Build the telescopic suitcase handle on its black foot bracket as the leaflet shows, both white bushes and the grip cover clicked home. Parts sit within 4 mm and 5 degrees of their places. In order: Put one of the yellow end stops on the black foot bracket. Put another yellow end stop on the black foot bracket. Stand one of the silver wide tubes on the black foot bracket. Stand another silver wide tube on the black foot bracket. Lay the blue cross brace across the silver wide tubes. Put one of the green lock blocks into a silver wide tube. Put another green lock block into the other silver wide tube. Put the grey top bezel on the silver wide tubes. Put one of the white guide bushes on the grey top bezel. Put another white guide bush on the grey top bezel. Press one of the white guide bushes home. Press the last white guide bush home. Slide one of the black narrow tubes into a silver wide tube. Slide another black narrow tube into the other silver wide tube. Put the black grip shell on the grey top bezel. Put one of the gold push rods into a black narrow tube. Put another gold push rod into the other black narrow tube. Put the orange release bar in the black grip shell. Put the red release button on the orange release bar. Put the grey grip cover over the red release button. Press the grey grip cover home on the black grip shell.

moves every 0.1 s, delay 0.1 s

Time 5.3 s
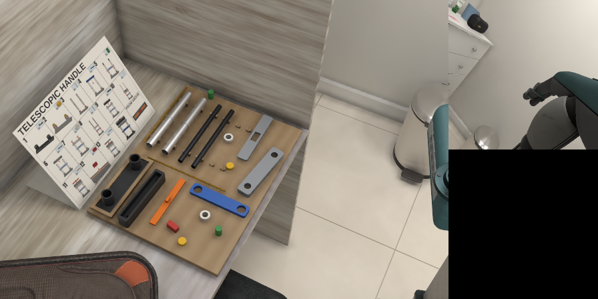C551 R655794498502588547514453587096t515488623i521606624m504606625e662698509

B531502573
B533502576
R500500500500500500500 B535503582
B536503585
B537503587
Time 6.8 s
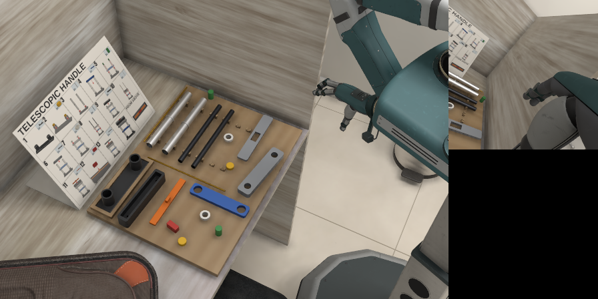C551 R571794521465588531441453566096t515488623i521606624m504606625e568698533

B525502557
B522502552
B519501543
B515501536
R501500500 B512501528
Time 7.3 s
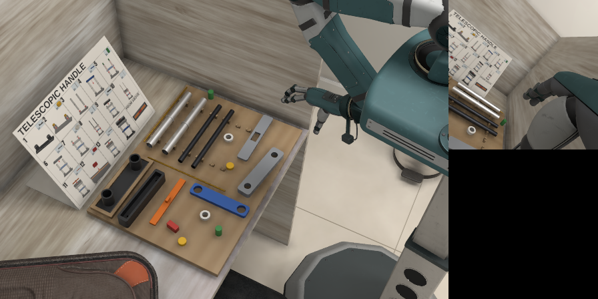C551 R553794516460588524430453554096t515488623i521606624m504606625e546698527

B508501522
B505501512
R501499501
R501499501
hold
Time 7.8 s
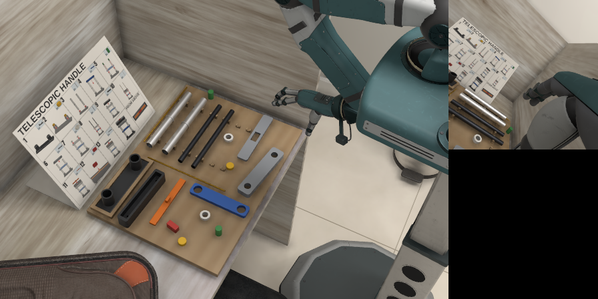C551 R548794514459588523428453551096t515488623i521606624m504606625e539698525

hold
B500500500
R500502500
R500506500e500506500
R500511500e500511500
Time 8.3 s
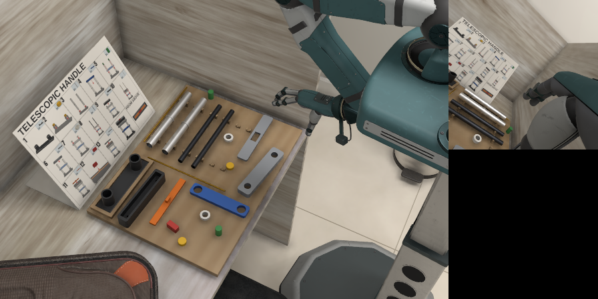C551 R548794514459588523428453551096t515488623i521606624m504606625e540698525

R500516500e500516500
R500520500e500520500
R500525500e501525500
R500526501e501526500
R500525501e501524500
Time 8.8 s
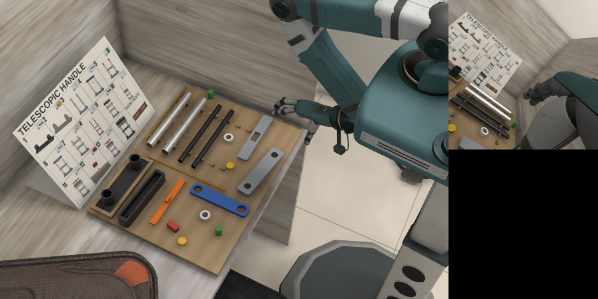C551 R548805514459588523428453551096t515488623i521606624m504606625e540707525

R500520500e500520500
R501519500e500519500
R501517500e500518500
R500517500e500518500
R500520500e500520500
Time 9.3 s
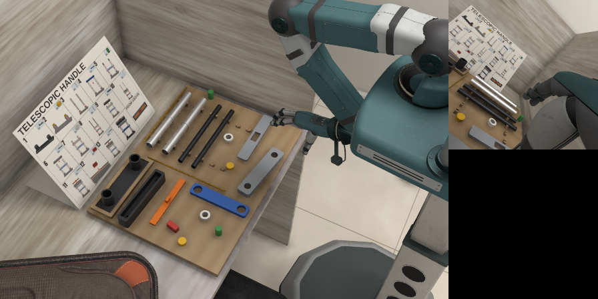C551 R548815514459588523428453551096t515488623i521606624m504606625e540718525

R500521500e500521500
R500520500e500520501
R500521500e500521501
R500523501e500522500
R500520501e500520501
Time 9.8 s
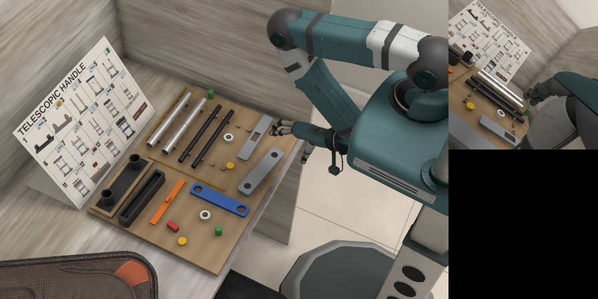C551 R548826514459588523428453551096t515488623i521606624m504606625e540729525

R500521500e500521500
R500521500e500521500
R500521500e500521500
R501520500e500521501
R501522500e500523500
